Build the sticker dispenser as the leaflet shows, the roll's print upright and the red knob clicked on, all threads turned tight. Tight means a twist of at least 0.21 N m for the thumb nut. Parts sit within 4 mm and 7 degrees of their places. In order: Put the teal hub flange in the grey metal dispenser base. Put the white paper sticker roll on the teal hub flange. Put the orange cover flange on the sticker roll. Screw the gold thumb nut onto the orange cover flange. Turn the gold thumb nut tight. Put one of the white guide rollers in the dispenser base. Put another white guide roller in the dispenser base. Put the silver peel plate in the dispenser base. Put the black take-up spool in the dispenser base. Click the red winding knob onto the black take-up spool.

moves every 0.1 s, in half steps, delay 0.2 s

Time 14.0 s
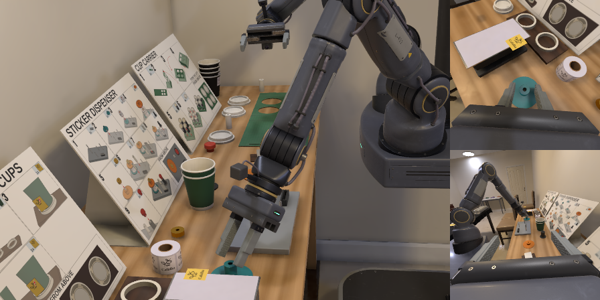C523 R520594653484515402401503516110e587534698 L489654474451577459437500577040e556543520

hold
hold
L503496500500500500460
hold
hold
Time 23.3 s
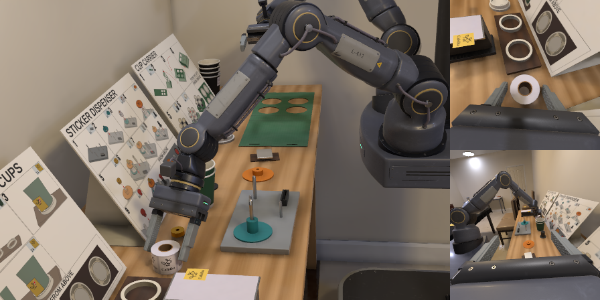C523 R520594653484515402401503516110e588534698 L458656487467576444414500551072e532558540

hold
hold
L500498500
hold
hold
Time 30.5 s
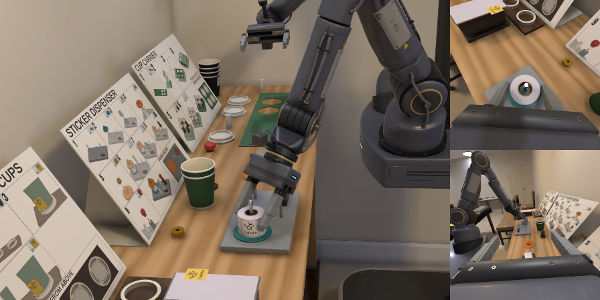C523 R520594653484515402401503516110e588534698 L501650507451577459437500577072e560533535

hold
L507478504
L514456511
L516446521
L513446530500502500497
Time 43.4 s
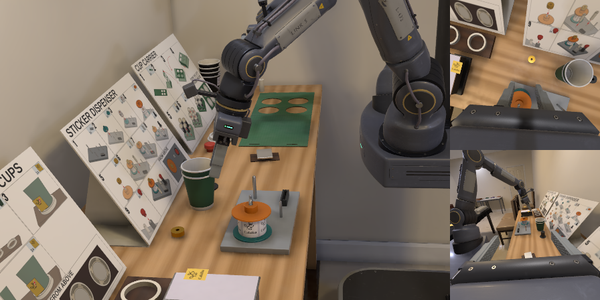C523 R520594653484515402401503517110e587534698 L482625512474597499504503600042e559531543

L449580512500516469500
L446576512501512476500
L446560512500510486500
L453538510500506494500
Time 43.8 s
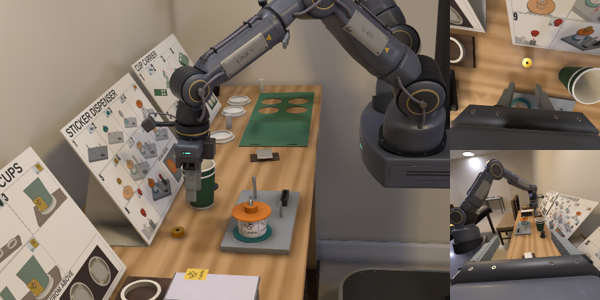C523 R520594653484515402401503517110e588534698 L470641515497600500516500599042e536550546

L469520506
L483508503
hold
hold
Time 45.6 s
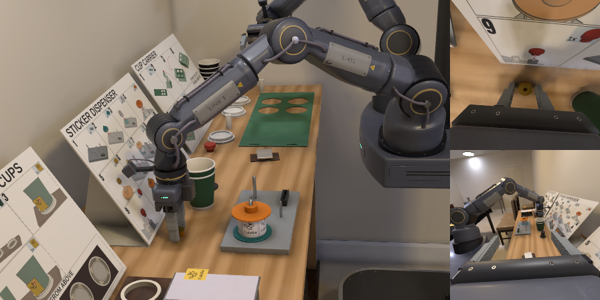C523 R520594653484515402401503516110e588534698 L462661517500600500519500598042e526567545

hold
hold
hold
hold
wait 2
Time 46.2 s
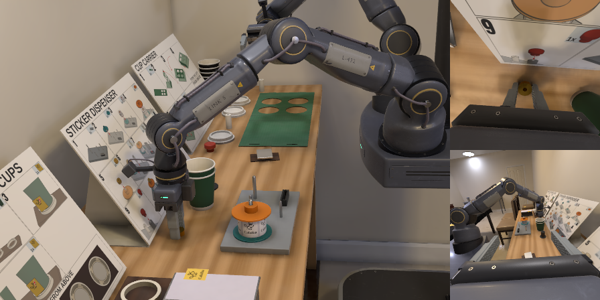C523 R520594653484515402401503516110e588534698 L462661517500600500519500598028e526567545

L501498499500500500492
hold
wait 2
L504476501
L511454500
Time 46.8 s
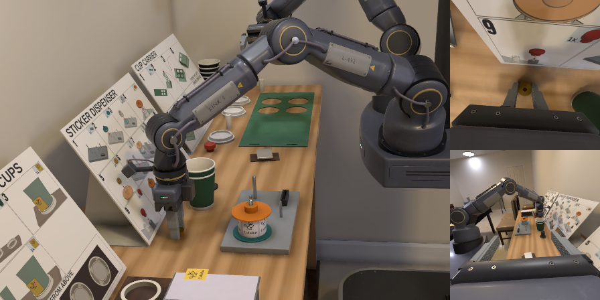C523 R520594653484515402401503516110e588534698 L462661517500600500519500598027e526567545

L528440497500496500500
L549434495500492500500
L569430495500490500500
L579432494499490499500
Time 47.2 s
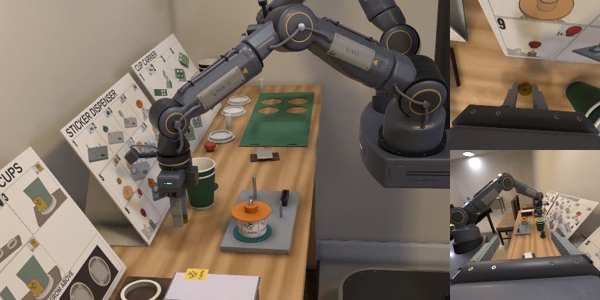C523 R520594653484515402401503516110e588534698 L469647516499600500515500599027e532556546

L583434492500490497500
L585434491501490499500
L588438491500488500500
L590446491499488499500
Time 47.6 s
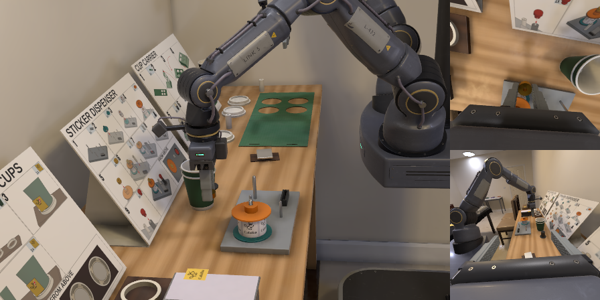C523 R520594653484515402401503516110e588534698 L485635514499600500508500600027e547539547

L586480492500492497500
L581512492501494499500
L557526494
L534526497
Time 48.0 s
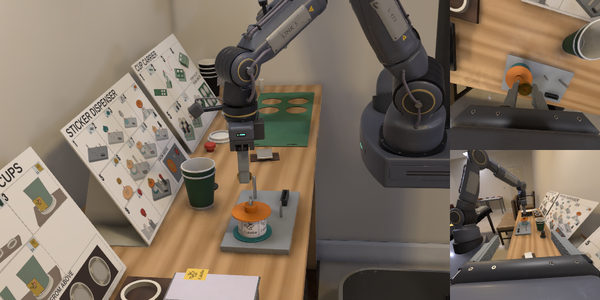C523 R520594653484515402401503516110e588534698 L505631512500600500501500600027e561529545

L513516499
hold
L503498500
hold
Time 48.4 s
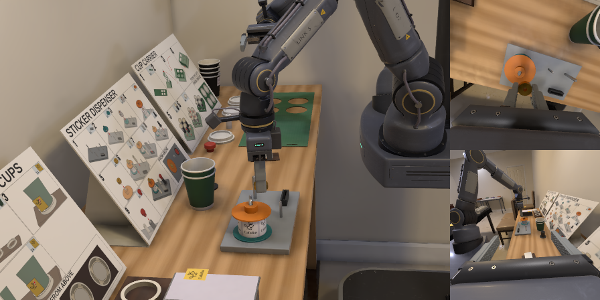C523 R520594653484515402401503516110e587534698 L508634512500600500501500600027e562529544

hold
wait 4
L489502492
L474504483
L474508483
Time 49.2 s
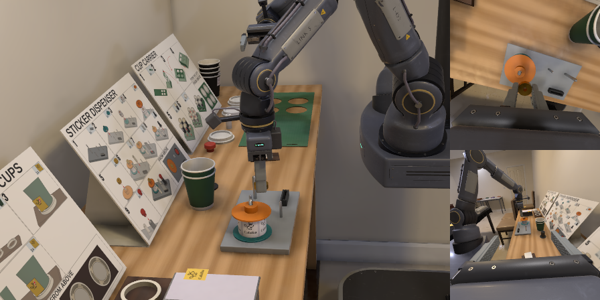C523 R520594653484515402401503516110e588534698 L507634511500600500501500600027e561529544

L480508486
L489506492
L497506497
L501508499
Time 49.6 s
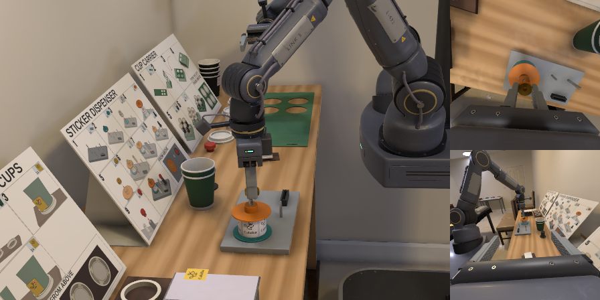C523 R520594653484515402401503516110e588534698 L502636508500600500501500600027e556533544

L503508500
L503504500
L503500500499500501504
hold
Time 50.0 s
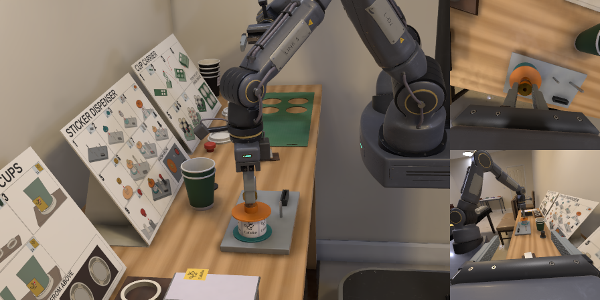C523 R520594653484515402401503516110e588534698 L502638508500600500501500600027e555533543

L501498501500500500500
hold
hold
hold
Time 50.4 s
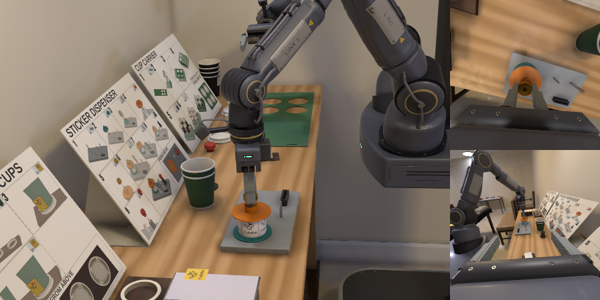C523 R520594653484515402401503516110e588534698 L502638508500600500501500600027e555533544

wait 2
L503502500
L501508499500508500500
L501506499500544500500
L501500499500582500500
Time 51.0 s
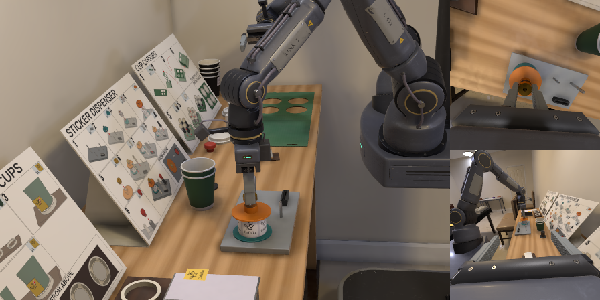C523 R520594653484515402401503516110e588534698 L502639508500600500503500600027e554534543

L501500499500600500500
L501500499500604500500
L501500499500604500500
L501500499500606500500
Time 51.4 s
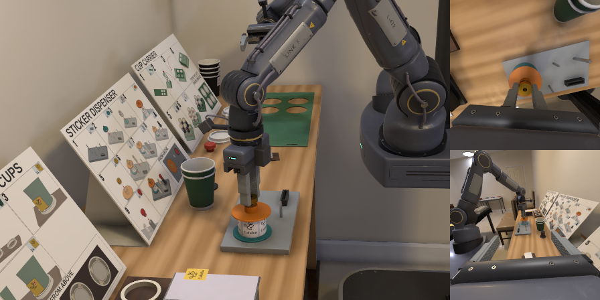C523 R520594654484515402401503516110e588534698 L502639508500600500573500568027e557533538

L501500499500606500500
L501500499500604500500
L501500499500604500500
L501500499500602500500
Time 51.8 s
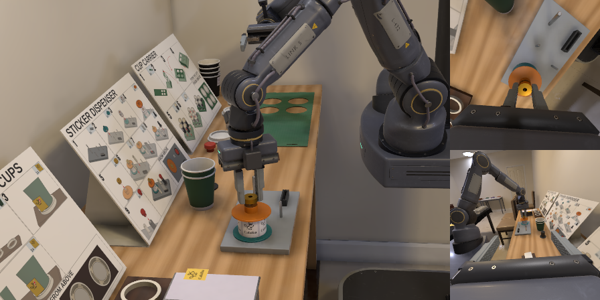C523 R520594653484515402401503516110e587534698 L502639508500600500600500504027e559533533

L501500499500602500500
L499500499500604500500
L499500499500604500500
L499500499500606500500
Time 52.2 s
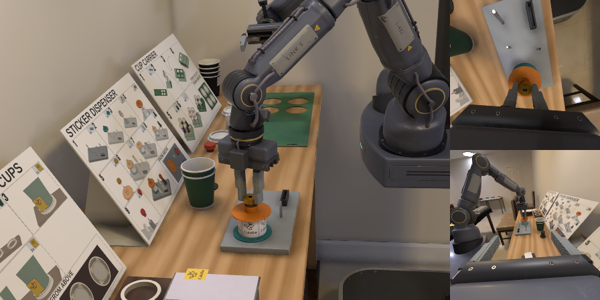C523 R520594653484515402401503516110e587534698 L502639508500600500574500432027e561534529

L499500499500604500500
L499500499501604501500
L500500500501602501500
L500500500501604501500e510508476
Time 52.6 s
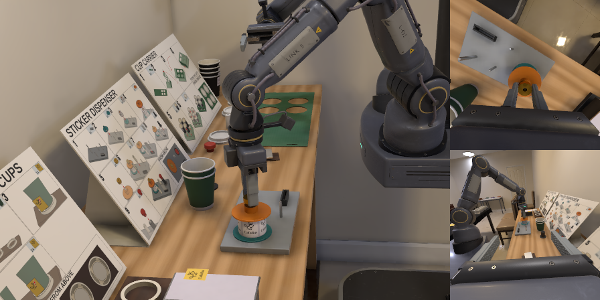C523 R520594653484515402401503516110e587534698 L502639508501600500493500400027e563535525

L500500500501606501500
L500500500500604500500
L500500500500606500500
L500500500501602501500
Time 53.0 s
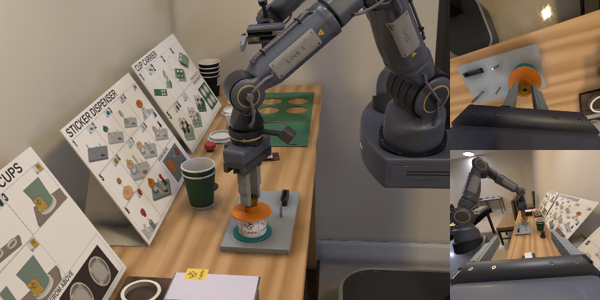C523 R520594653484515402401503516110e587534698 L502640508500600500424500435027e565536521

L500500500500604500500
L500500500500606500500
L500500500500604500500
L500500500500602500500
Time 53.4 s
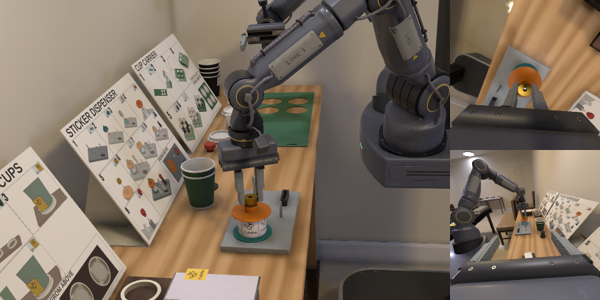C523 R520594653484515402401503516110e587534698 L502640508500600500400500509027e567538518

L500500500500602500500
L500500500500606500500
L500500500500606500500
L500500500500598500500
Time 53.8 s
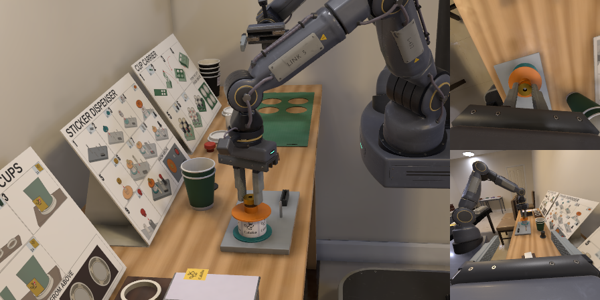C523 R520594653484515402401503516110e587534698 L502640508500600500429500570027e568539515

L500500500500560500500
hold
L501500499500502500500
hold
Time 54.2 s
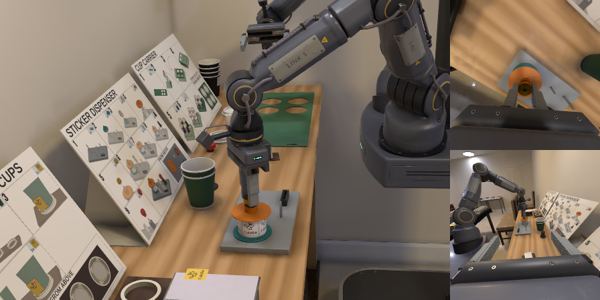C523 R520594653484515402401503516110e587534698 L502640508500600500468500595027e569540513

L501500499500500500510
hold
L501498501
hold
L503498500500492500500
L503498500500454500500
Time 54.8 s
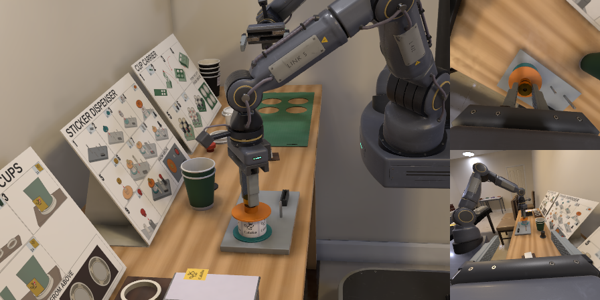C523 R520594653484515402401503516110e587534698 L502640508500600500469500595037e569540513

L501500501500416500500
L501500501500398500500
L501498501500396500500
L503496500500394500500
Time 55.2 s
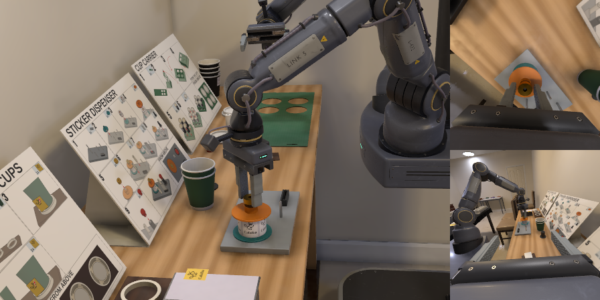C523 R520594653484515402401503516110e588534698 L502640508501600500425501566037e568539515

L503498500500396500500
L503498500499394501500
L501498501499394501500
L501498501500394500500
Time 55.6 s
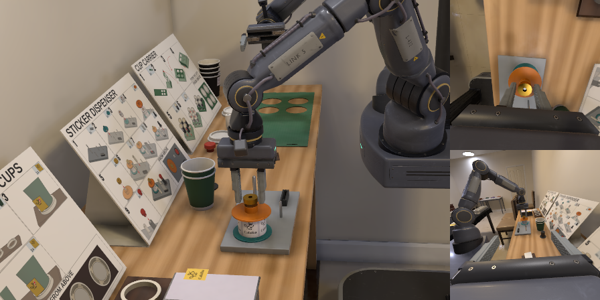C523 R520594653484515402401503516110e588534698 L502640508500600500400500502037e566537519

L503500500500396500500
L503500500500394500500
L501498501500394500500e494498509
L501498501500396500500
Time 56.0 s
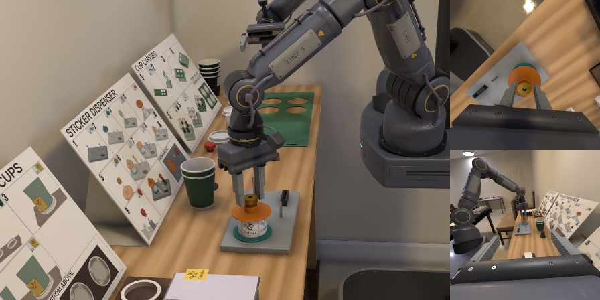C523 R520594653484515402401503516110e588534698 L502640508500600500430500429037e565536522

L503498500500396500500
L501498501500394500500
L501498501500396500500
L503498500500398500500
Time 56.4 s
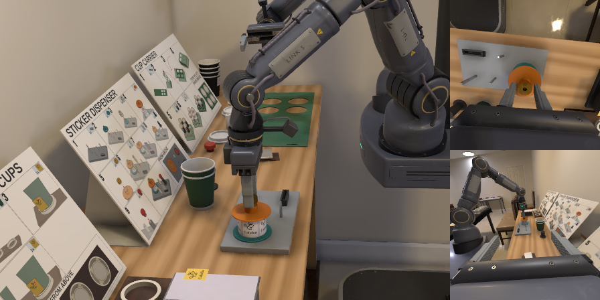C523 R520594653484515402401503516110e588534698 L502640508500600500502500400037e563535525

L503498500500398500500
L501500501500396500500
L500500500500396500500
L501498499499396501500
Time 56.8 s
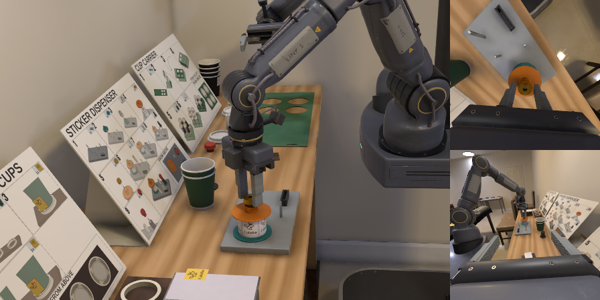C523 R520594653484515402401503516110e588534698 L502640508500600500573500431037e561534529

L503498500499396501500
L503498503500396500500
L501498501500396500500
L501498499500396500500
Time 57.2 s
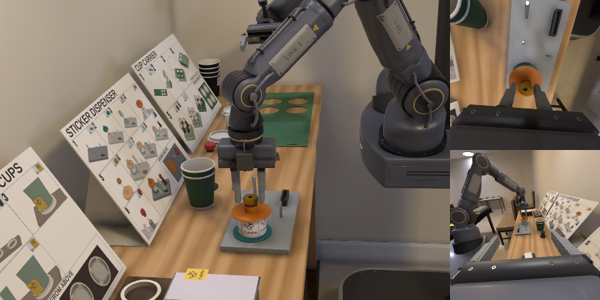C523 R520594653484515402401503516110e588534698 L502640508500600500600500505037e559534533

L501498499500398500500
L501498501499396501500
L501500501499396501500
L503500500500394500500
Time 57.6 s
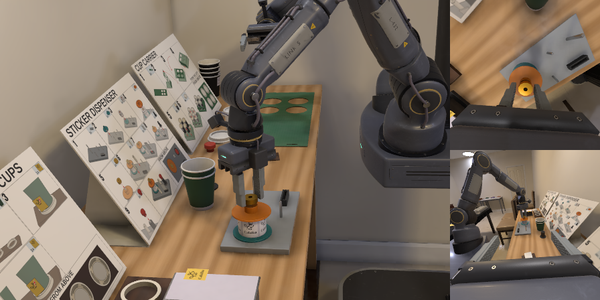C523 R520594653484515402401503516110e588534698 L502640508500600500567500575037e556533539

L503498500500396500500
L501498501500396500500
L503498500500398500500e476508538
L503500500500412500500e468514553
